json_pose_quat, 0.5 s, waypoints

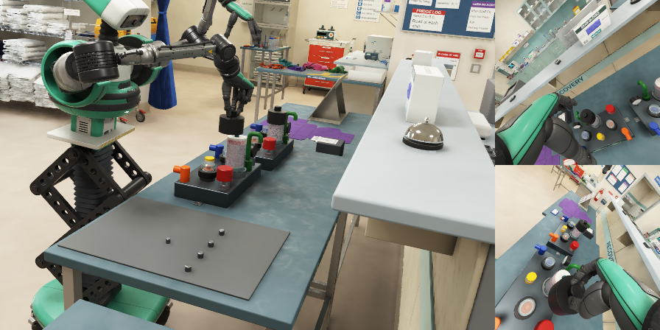R 502 -117 266, 0 0 -100, 29 96 0, 19, tips 15 29 124, 25 63 125, 6 64 125, -10 42 56, -22 42 51. L 427 252 447, 0 1 -100, -100 0 0, 96, tips 15 12 123, 21 -106 124, 4 -106 125, -13 -107 122, -28 -104 102. Base. Camera 818 -1459 575, -18 93 -33, 97 21 8
{"right": {"position": [0.502, -0.117, 0.266], "rotation": [0.002, -0.148, -0.989, 0.000], "gripper": 0.019, "thumb": [0.015, 0.029, 0.124], "index": [0.025, 0.063, 0.125], "middle": [0.006, 0.064, 0.125], "ring": [-0.010, 0.042, 0.056], "little": [-0.022, 0.042, 0.051]}, "left": {"position": [0.427, 0.252, 0.447], "rotation": [0.002, -0.708, 0.706, 0.002], "gripper": 0.096, "thumb": [0.015, 0.012, 0.123], "index": [0.021, -0.106, 0.124], "middle": [0.004, -0.106, 0.125], "ring": [-0.013, -0.107, 0.122], "little": [-0.028, -0.104, 0.102]}, "base": [0.000, 0.000, 0.000]}

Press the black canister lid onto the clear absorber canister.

{"right": {"position": [0.508, -0.062, 0.255], "rotation": [0.000, -0.149, -0.989, -0.002], "gripper": 0.004, "thumb": [0.018, 0.054, 0.115], "index": [0.022, 0.050, 0.121], "middle": [0.005, 0.052, 0.120], "ring": [-0.011, 0.042, 0.056], "little": [-0.021, 0.042, 0.051]}, "left": {"position": [0.426, 0.252, 0.447]}}
